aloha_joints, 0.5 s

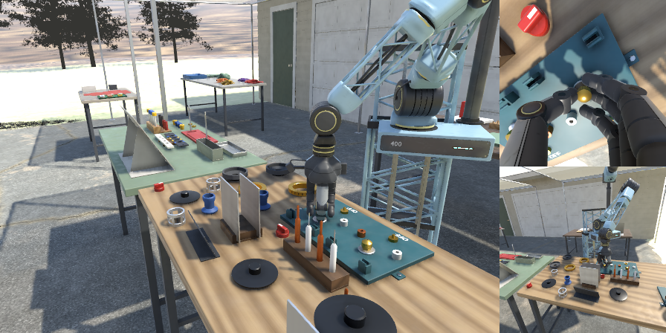R joints -14 45 -53 123 58 42 90, 527 -256 902, 0 0 -100, -98 -19 0, 17, tips 0 -19 176, 30 7 174, 0 22 179, -30 5 174. Torso joints 533. Base. Camera 1430 -121 1362, -88 -34 -33, -36 93 -3
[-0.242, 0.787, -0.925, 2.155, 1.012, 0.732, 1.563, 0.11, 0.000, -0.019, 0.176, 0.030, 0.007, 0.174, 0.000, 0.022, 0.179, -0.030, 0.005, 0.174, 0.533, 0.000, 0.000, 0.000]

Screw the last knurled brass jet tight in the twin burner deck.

[-0.334, 0.896, -1.068, 2.160, 1.140, 0.849, 2.369, 0.01, 0.000, 0.001, 0.167, 0.030, 0.007, 0.174, 0.000, 0.004, 0.173, -0.030, 0.005, 0.174, 0.533, 0.000, 0.000, 0.000]
